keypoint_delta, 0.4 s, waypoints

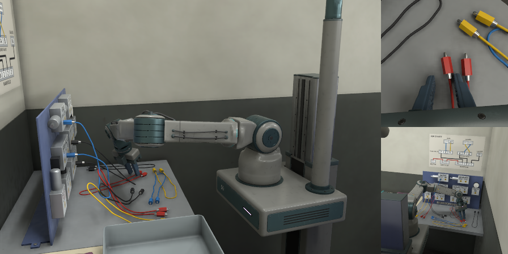R -248 535 1428, 21 92 34, 85 0 -52, 28. Base. Camera 555, 0 23 97, 100 1 0

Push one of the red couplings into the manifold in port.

R504505510509493514509493514 B500500500
